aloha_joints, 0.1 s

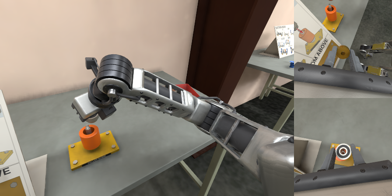R joints 61 32 -49 120 -136 96 46, 491 -88 149, 62 21 -75, 32 -95 0, 40. L joints 133 76 -125 133 119 -48 145, 351 147 172, 21 -66 -72, -98 -17 -13, 33. Torso joints 368. Base. Camera 116 -47 413, 72 -45 -53, -53 -85 0
[2.325, 1.323, -2.174, 2.329, 2.071, -0.834, 2.526, 0.30, 1.059, 0.552, -0.860, 2.101, -2.370, 1.676, 0.807, 0.36, 0.368, 0.000, 0.000, 0.000]

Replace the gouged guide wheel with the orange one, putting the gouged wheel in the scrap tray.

[2.325, 1.324, -2.173, 2.330, 2.072, -0.834, 2.525, 0.00, 1.072, 0.503, -0.890, 2.079, -2.395, 1.682, 0.823, 0.27, 0.368, 0.000, 0.000, 0.000]
